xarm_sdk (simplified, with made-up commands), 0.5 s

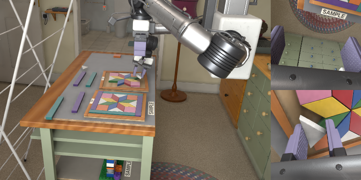R 414 -13 914, 24 0 -97, 97 3 24, 32. L 419 369 1156, 0 0 -100, 0 -100 0, 94. Base. Camera 431 1311 1419, 0 -91 -41, -100 -2 5
right.set_servo_cartesian([414.2, -13.3, 914.3, 166.0, 0.2, 91.4])
right.set_gripper_position(290)
left.set_servo_cartesian([419.4, 368.8, 1156.1, -179.9, 0.0, 0.0])
left.set_gripper_position(850)
base.move(0.0, 0.0, 0.0)

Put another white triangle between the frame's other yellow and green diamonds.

right.set_servo_cartesian([415.2, -7.5, 911.3, 165.4, -0.2, 91.4])
right.set_gripper_position(276)
left.set_servo_cartesian([419.4, 368.6, 1155.8, -180.0, 0.0, 0.0])
